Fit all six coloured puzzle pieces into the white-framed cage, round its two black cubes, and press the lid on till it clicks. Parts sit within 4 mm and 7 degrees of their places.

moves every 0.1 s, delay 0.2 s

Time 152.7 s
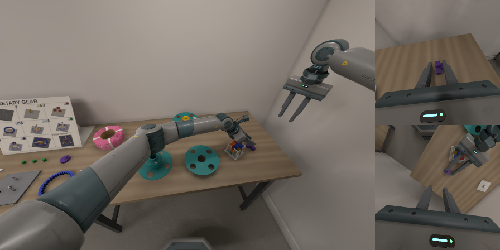C541 R613591362499600500442500581036e649543287 L596641369576564508511500401034e467591329 E500541

hold
hold
L499499499
hold
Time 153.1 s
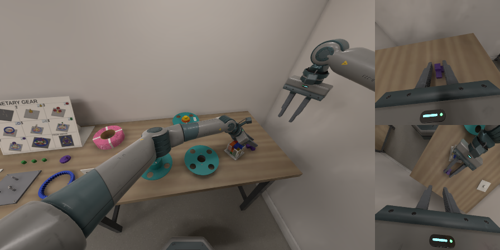C541 R613591362499600500442500581036e649543287 L599644369576564508511500401034e470592328 E500541

hold
R499499499500500500540 L499498499500500500481
R499499499500500500540
R499498499500500500540
R499498499500500500511
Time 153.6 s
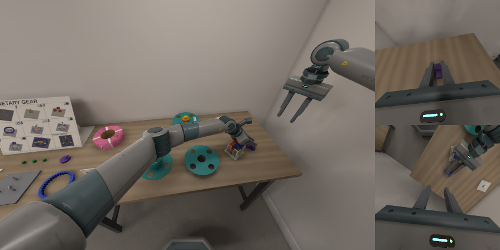C541 R613591362499600500442500581074e649543287 L599644369576564508511500401019e470592328 E500541

hold
L499499498500500500495
L499495498
L499489498
L497476499499499500500
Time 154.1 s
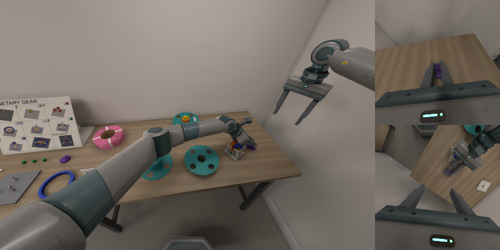C541 R613591362499600500442500581085e649543287 L599644369576564508511500401018e470592328 E500541

L494461498497498500500
L487447497492495501500
R498499498 L477436495485491501500
L466437492476487502500
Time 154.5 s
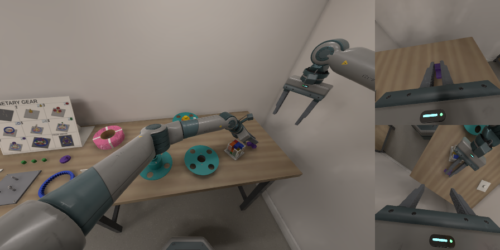C541 R613591362499600500442500581085e649543287 L598635369576565508513497401018e467587331 E500541

L455448489469482502500
R496499498500499501500 L448465487463479502500
R490499498501498502500 L444480486460477503500
R479500496503496505500e502500497 L442491486458477503500
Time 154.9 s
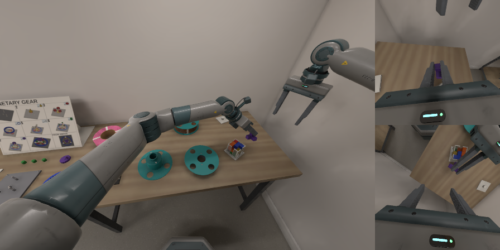C541 R613591362499600500442500581085e649543287 L586618367574568502529471409018e456578336 E500541

R464500494506494509500 L442496485458477503500
R447501491510491514500 L441498485458476503500
R431501488513488518500 L442498485458476503500
R419502486514486521500 L442498486458476503500
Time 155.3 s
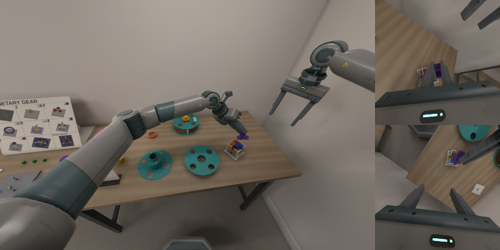C541 R605592361491600505438491578085e651544285 L569616363572568491550438440018e442579337 E500541

R413501485515485523500 L442498486458476503500
R409501484516484525500e507516489 L442498487458476503500
R408500483516483525500 L443497487458476503500
R408499482516483525500 L443497487458477503500
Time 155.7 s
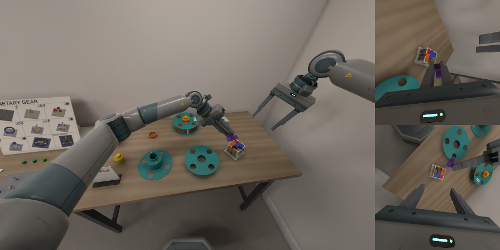C541 R580593357468593517432465564085e653549281 L551616360574564480563423487018e425582335 E500541

R408498481516483525500 L444496487458477503500
R408498481516484525500 L444495488458477503500
R408498481516484526500e493524512 L444495488458476503500
R410498481516484525500 L444492488458476503500
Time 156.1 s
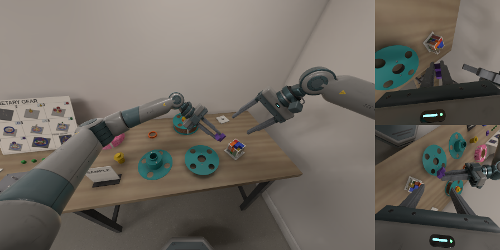C541 R552593352443578524434439544085e654554281 L534614356578556472563431536018e409586331 E500541

R414497481516485524500 L444491489459476503500
R423499483514487521500 L445489489459477502500
R434502488511490516500 L446487490460477502500
R448505494507493511500e481522526 L450488492463479502500
